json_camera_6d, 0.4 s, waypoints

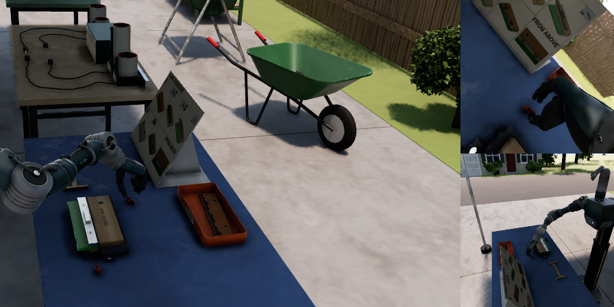R -310 117 1902, -5 89 45, 77 -26 59, 29, tips 15 25 124, 24 69 125, 7 69 125, -10 40 66, -22 39 60. Base. Camera 999, 8 -90 -43
{"arm": {"position": [-0.310, 0.117, 1.902], "rotation": [-0.641, -0.377, 0.669, 0.766, -0.257, 0.589], "gripper": 0.029, "thumb": [0.015, 0.025, 0.124], "index": [0.024, 0.069, 0.125], "middle": [0.007, 0.069, 0.125], "ring": [-0.010, 0.040, 0.066], "little": [-0.022, 0.039, 0.060]}, "base": [0.000, 0.000, 0.000]}

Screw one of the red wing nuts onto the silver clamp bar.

{"arm": {"position": [-0.312, 0.140, 1.911], "rotation": [-0.680, -0.366, 0.635, 0.731, -0.275, 0.625], "gripper": 0.029, "thumb": [0.015, 0.025, 0.124], "index": [0.024, 0.069, 0.125], "middle": [0.007, 0.069, 0.125], "ring": [-0.010, 0.040, 0.066], "little": [-0.021, 0.039, 0.060]}, "base": [0.000, 0.000, 0.000]}
